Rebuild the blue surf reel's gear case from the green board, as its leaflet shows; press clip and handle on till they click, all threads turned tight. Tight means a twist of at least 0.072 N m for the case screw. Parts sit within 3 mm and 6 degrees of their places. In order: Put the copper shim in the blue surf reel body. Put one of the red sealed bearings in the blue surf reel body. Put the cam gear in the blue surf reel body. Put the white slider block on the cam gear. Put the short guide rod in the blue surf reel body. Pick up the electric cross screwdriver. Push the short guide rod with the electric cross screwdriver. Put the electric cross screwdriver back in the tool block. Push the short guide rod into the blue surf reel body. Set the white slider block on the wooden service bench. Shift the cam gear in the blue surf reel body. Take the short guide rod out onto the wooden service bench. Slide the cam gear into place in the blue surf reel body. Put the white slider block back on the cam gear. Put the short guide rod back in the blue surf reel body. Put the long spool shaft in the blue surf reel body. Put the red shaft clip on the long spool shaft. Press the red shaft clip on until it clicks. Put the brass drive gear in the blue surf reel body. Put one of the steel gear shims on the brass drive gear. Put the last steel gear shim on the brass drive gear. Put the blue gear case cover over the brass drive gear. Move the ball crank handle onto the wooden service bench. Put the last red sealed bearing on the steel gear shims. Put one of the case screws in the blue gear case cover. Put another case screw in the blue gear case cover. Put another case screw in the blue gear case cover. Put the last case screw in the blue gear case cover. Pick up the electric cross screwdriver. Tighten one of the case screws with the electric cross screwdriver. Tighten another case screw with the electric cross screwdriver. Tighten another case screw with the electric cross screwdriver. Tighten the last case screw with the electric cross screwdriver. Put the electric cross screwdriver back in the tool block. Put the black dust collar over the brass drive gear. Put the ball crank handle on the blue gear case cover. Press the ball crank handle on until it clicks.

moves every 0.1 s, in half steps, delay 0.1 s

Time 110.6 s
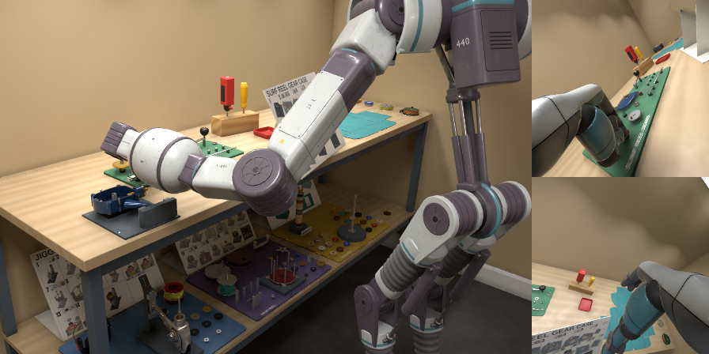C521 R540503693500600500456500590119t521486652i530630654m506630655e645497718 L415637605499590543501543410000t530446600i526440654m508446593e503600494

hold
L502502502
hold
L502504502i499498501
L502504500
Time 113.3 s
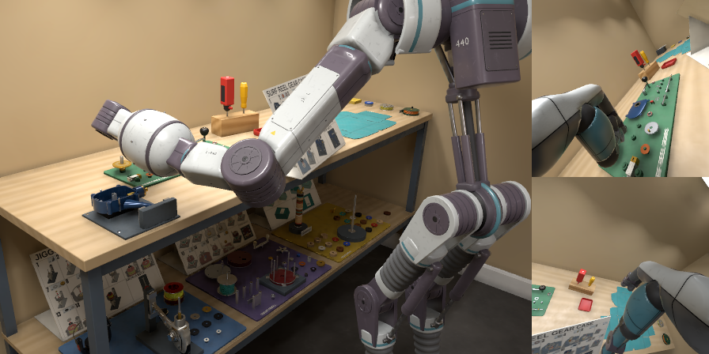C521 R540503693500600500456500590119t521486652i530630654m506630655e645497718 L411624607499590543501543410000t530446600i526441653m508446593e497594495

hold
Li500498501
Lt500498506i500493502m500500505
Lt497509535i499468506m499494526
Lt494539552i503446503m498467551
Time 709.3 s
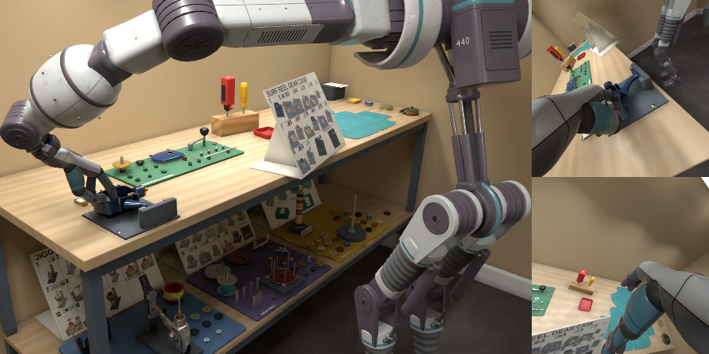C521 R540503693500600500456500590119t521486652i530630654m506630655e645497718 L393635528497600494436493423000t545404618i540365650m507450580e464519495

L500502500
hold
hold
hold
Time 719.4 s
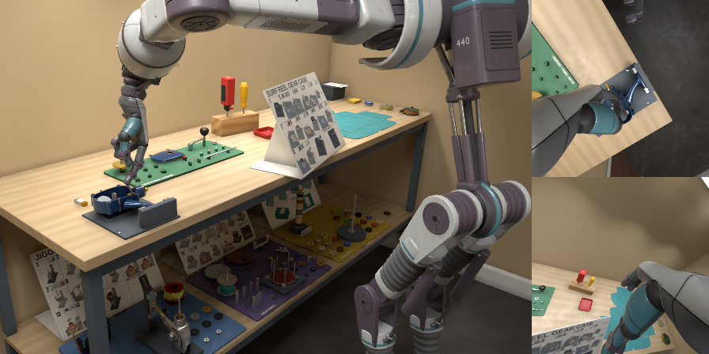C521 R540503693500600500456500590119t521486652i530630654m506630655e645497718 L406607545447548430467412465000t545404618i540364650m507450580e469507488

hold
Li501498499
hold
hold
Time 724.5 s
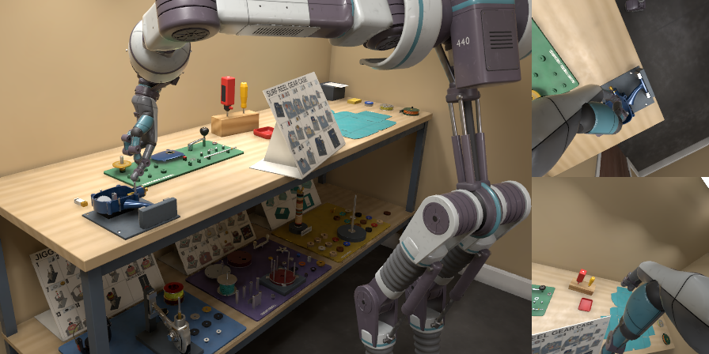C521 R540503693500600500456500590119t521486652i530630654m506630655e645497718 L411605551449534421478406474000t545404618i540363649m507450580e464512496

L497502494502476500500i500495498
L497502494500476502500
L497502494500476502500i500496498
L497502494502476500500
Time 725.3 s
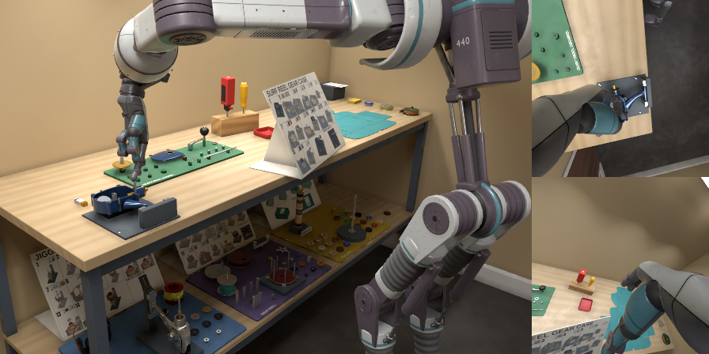C521 R540503693500600500456500590119t521486652i530630654m506630655e645497718 L411605548478536409487407467000t545404618i540363649m507450580e462514500

Li501497499
L500500498500500502500i500502501
Li500504501
hold
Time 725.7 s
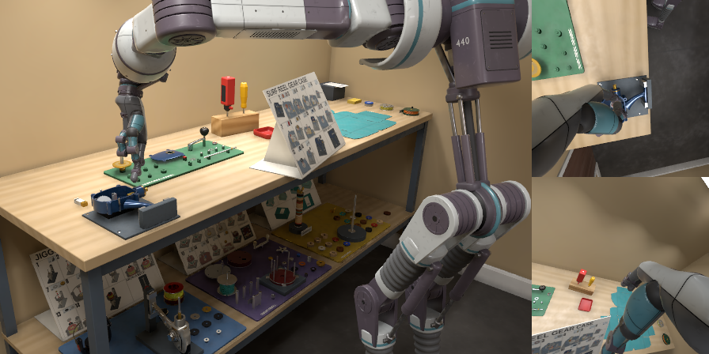C521 R540503693500600500456500590119t521486652i530630654m506630655e645497718 L411605548480535409488407467000t545404618i540360648m507450580e462515500

L500500500
hold
hold
hold
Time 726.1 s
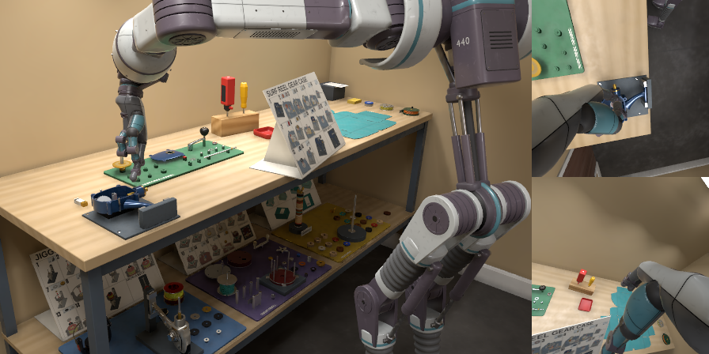C521 R540503693500600500456500590119t521486652i530630654m506630655e645497718 L411605548480535409488407466000t545404618i540364649m507450580e462515500

hold
hold
L500500498502500500500
L497500496504500497500
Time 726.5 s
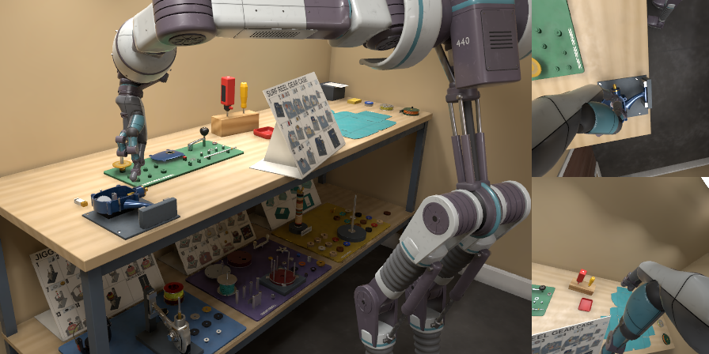C521 R540503693500600500456500590119t521486652i530630654m506630655e645497718 L411605548480535409488407466000t545404618i540364649m507450580e462515500

L495500495507502497500
L495502493509504496500
L491502487513506493500e512494477
L489502486515506493500e515494473
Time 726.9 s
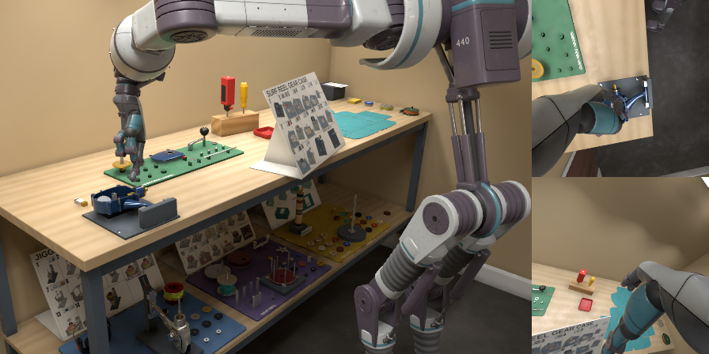C521 R540503693500600500456500590119t521486652i530630654m506630655e645497718 L410605547479541411485409461000t545404618i540364649m507450580e463513498

L486502482519506492500e517484472
L486508478520508490500
L481508477524508487500
L479508476526510487500
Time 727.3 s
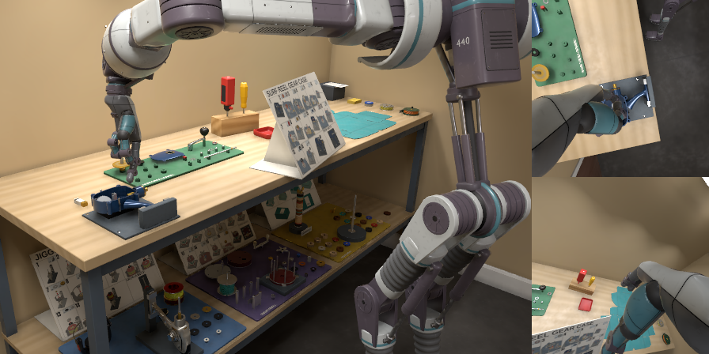C521 R540503693500600500456500590119t521486652i530630654m506630655e645497718 L407607543478555419477417450000t545404618i540364649m507450580e466511492

L478512472528510486500
L478516472530510486500
L474518472530512486500
L474520472530512486500
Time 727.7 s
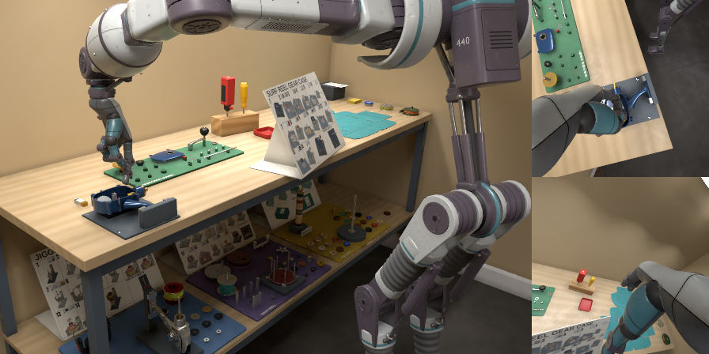C521 R540503693500600500456500590119t521486652i530630654m506630655e645497718 L402610538479572434464432436000t545404618i540364649m507450580e470507486

L475522474532510486500
L477522474532510486500
L477524476530512486500
L478526480530512486500
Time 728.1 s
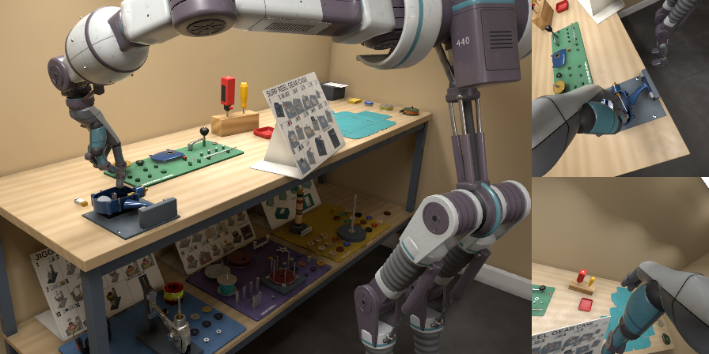C521 R540503693500600500456500590119t521486652i530630654m506630655e645497718 L397616534483587454452452426000t545404618i540364649m507450580e472508484

L481526483528510486500
L483524485526510487500
L486522489524510489500
L488520490522508490500
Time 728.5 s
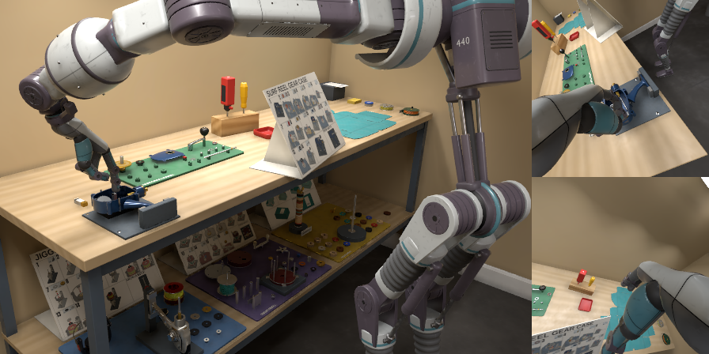C521 R540503693500600500456500590119t521486652i530630654m506630655e645497718 L393621531489596474443473423000t545404618i540364649m507450580e470511486

L491520494519506492500
L493518495517506493500
L493514497513506493500
L496512499509504494500
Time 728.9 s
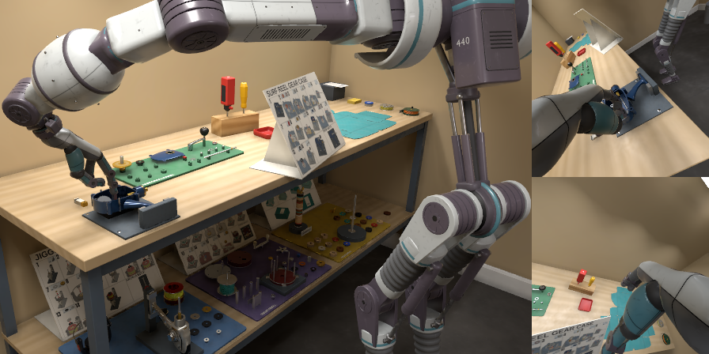C521 R540503693500600500456500590119t521486652i530630654m506630655e645497718 L392625530495599489438488423000t545404618i540364649m507450580e467515490

L498508498506502497500
L498504498504502499500
hold
hold
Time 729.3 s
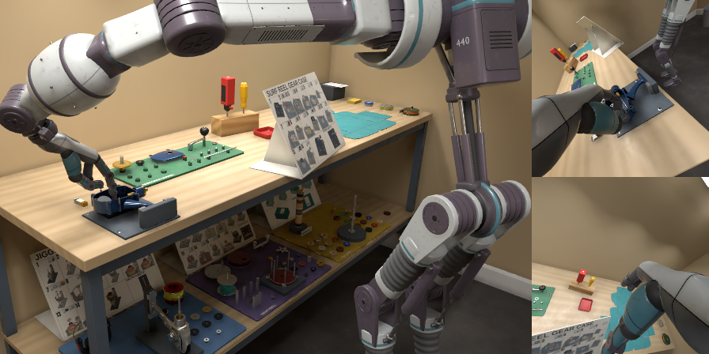C521 R540503693500600500456500590119t521486652i530630654m506630655e645497718 L391627530497600493436493424000t545404618i540364649m507450580e465517493

L502500500500500500500
hold
hold
hold
L502506498506500497500
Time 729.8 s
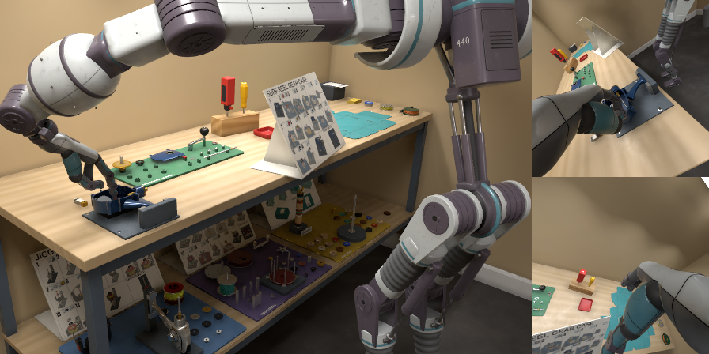C521 R540503693500600500456500590119t521486652i530630654m506630655e645497718 L391627530497600493436493424000t545404618i540364649m507450580e465517493

L504510497511500496500
L504510497
L506508497
L508510498
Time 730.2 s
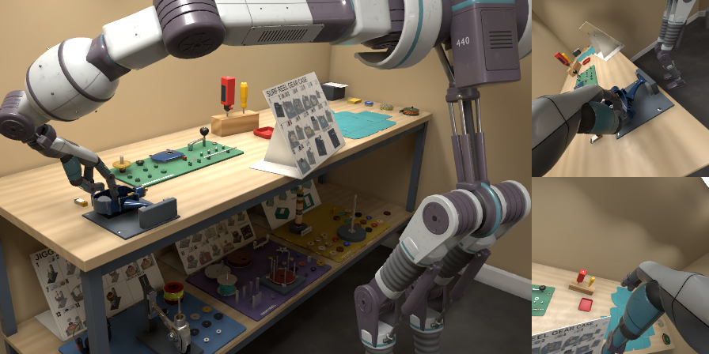C521 R540503693500600500456500590119t521486652i530630654m506630655e645497718 L392629530499600498436498423000t545404618i540364649m507450580e465518494

L508512498
L506514499
L502514500
L500514500
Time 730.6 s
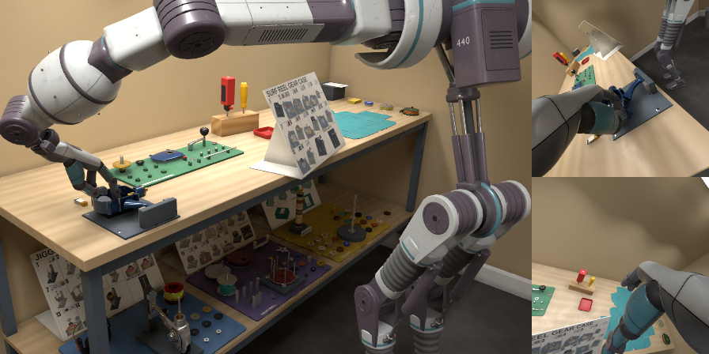C521 R540503693500600500456500590119t521486652i530630654m506630655e645497718 L393631529499600498436498423000t545404618i540364649m507450580e465518494

L500512500
L500508502
L500504502
L502502500
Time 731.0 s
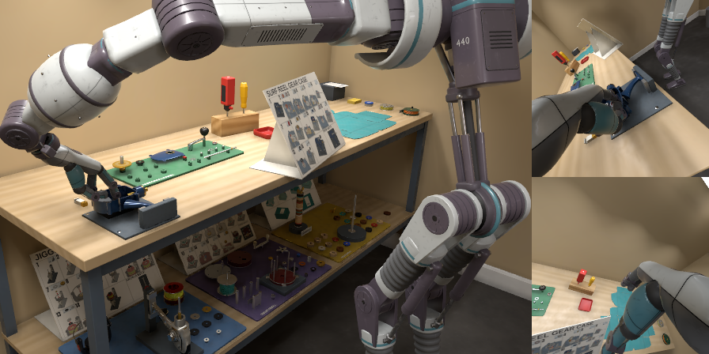C521 R540503693500600500456500590119t521486652i530630654m506630655e645497718 L393634530499600498436498423000t545404618i540364649m507450580e464519495

hold
L500502500
hold
hold
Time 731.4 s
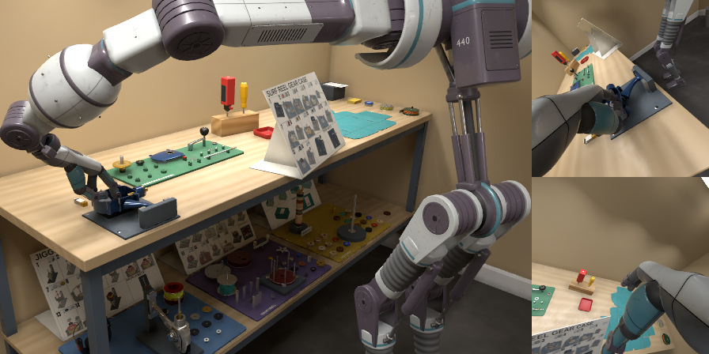C521 R540503693500600500456500590119t521486652i530630654m506630655e645497718 L394634530498600498436498423000t545404618i540364649m507450580e464519495

hold
hold
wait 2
L500502500
hold
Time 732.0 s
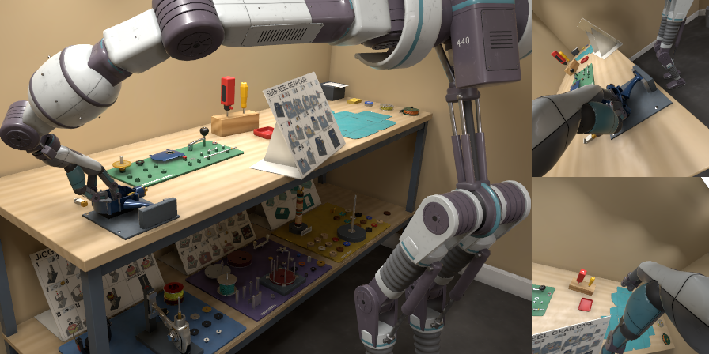C521 R540503693500600500456500590119t521486652i530630654m506630655e645497718 L394634530498600498436498423000t545404618i540364649m507450580e464519495

hold
hold
hold
hold
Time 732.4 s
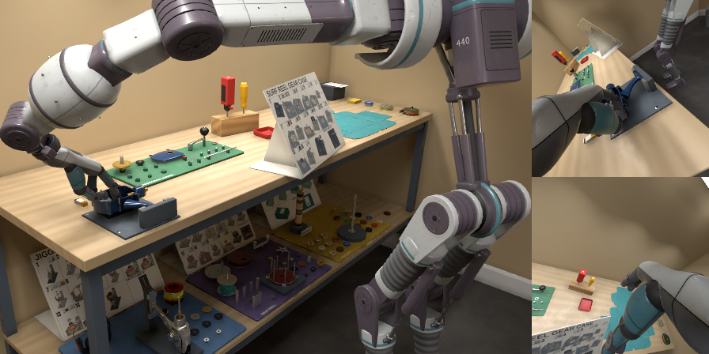C521 R540503693500600500456500590119t521486652i530630654m506630655e645497718 L393634530499600498436498423000t545404618i540364649m507450580e464519495

hold
L500502500
hold
hold
hold
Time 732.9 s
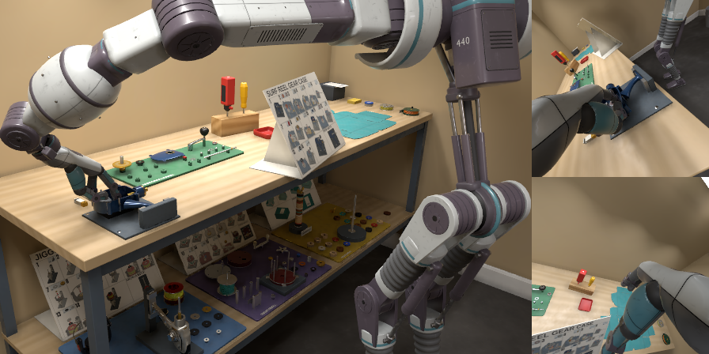C521 R540503693500600500456500590119t521486652i530630654m506630655e645497718 L394634530499600498436498423000t545404618i540364649m507450580e464519495

Li500501501
hold
hold
L500502500
hold
L500502498500500500500
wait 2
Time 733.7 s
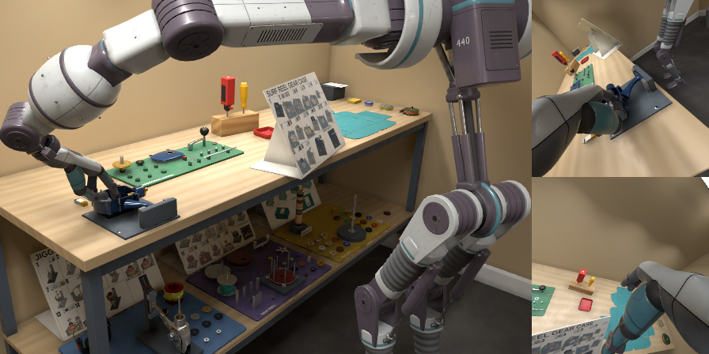C521 R540503693500600500456500590119t521486652i530630654m506630655e645497718 L394634530499600499436498423000t545404618i540364650m507450580e464519496

L500502500
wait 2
L500502500500500500500
L500502502i499501500
L501502504502500500500
L501504504
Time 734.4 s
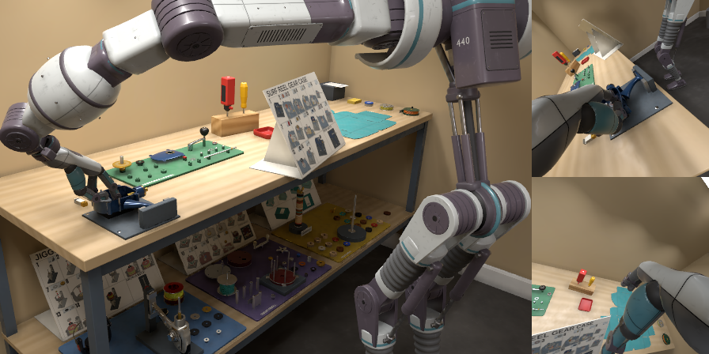C521 R540503693500600500456500590119t521486652i530630654m506630655e645497718 L394635530500600499436499423000t545404618i540365650m507450580e464519496

L501504504502500500500
L501504506502500498500i500499499
L502504508502500498500
L502504508
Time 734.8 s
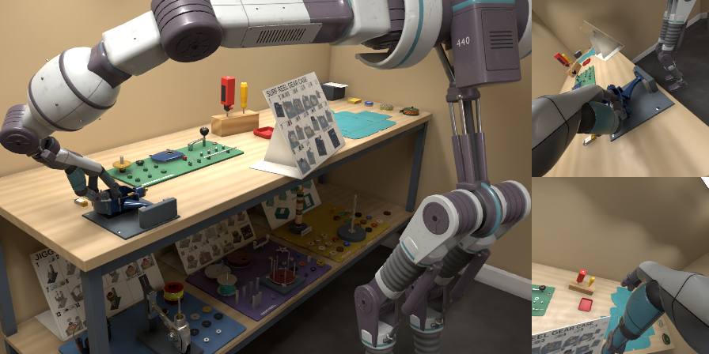C521 R540503693500600500456500590119t521486652i530630654m506630655e645497718 L394635531501600501436501423000t545404618i539365649m507450580e463520497

L501502506502500500500i500501500
L501502504i500501501
L500502502502500500500i500502501
hold
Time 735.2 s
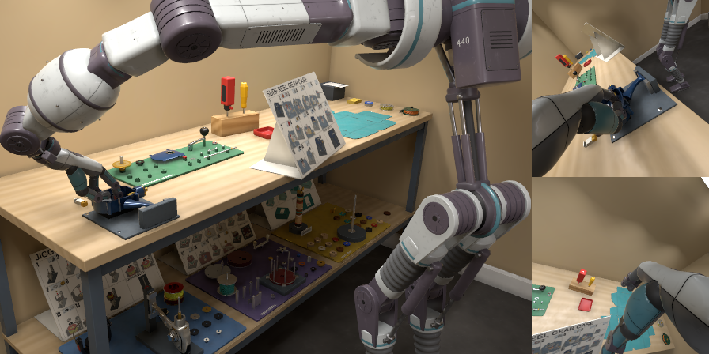C521 R540503693500600500456500590119t521486652i530630654m506630655e645497718 L394635532502600502436503423000t545404618i540365649m507450580e463520498

L500502500i501500500
hold
hold
Li500499500
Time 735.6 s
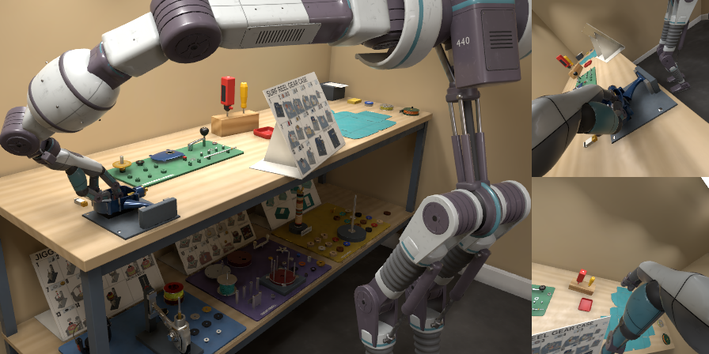C521 R540503693500600500456500590119t521486652i530630654m506630655e645497718 L394635532502600503436504423000t545404618i540365650m507450580e462520498

hold
Li500499500
Li500499500
hold
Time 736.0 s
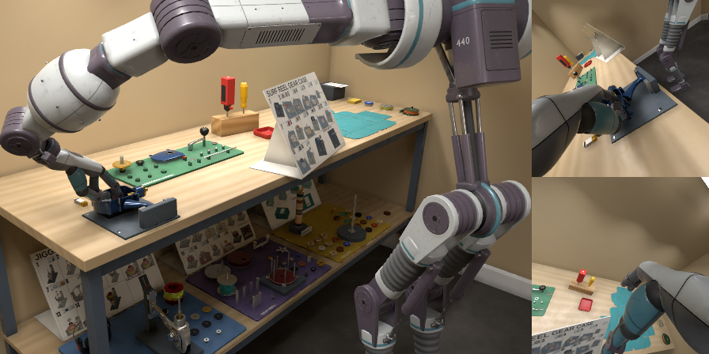C521 R540503693500600500456500590119t521486652i530630654m506630655e645497718 L395635532502600503436504423000t545404618i540364650m507450580e462520498

hold
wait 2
L502502498
L504502497
L504502497i499501501
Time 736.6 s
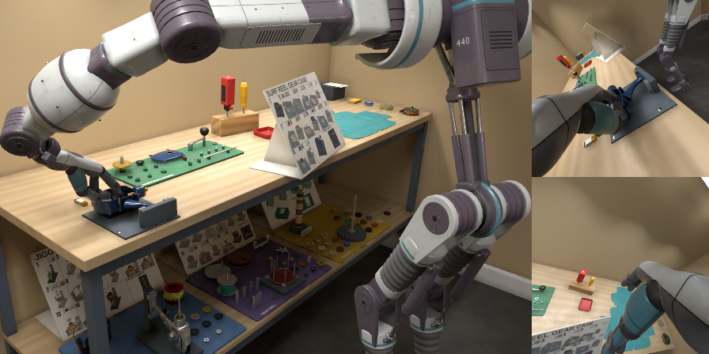C521 R540503693500600500456500590119t521486652i530630654m506630655e645497718 L395636532502600503436504423000t545404618i540363649m507450580e463520498

L504502497
L504502497
L504502497i500501500e504502489
L504502497
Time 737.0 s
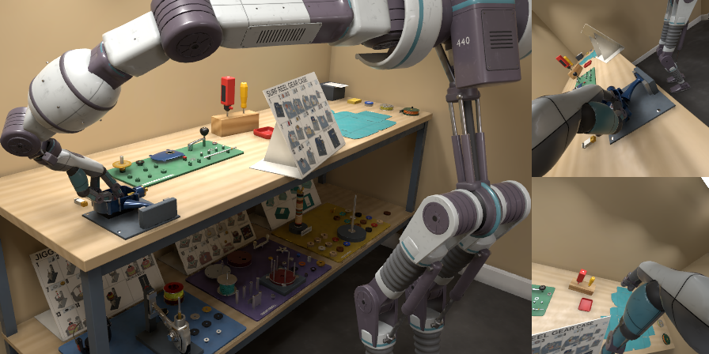C521 R540503693500600500456500590119t521486652i530630654m506630655e645497718 L396635531502600503436504423000t545404618i539363650m507450580e463520497

L504502497
hold
hold
hold
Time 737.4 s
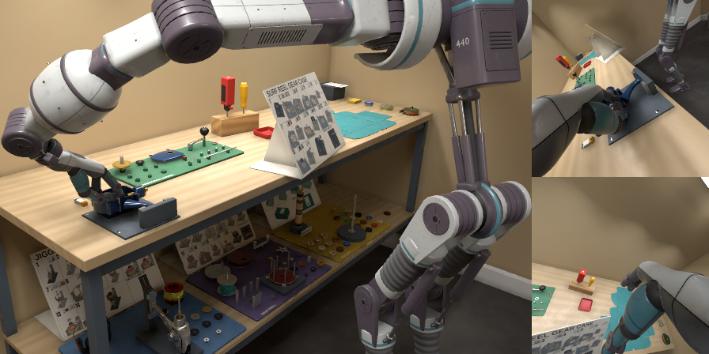C521 R540503693500600500456500590119t521486652i530630654m506630655e645497718 L396636531502600503436504423000t545404618i540363650m507450580e464520496

hold
hold
L500500498i501502500
L500498498498500500500
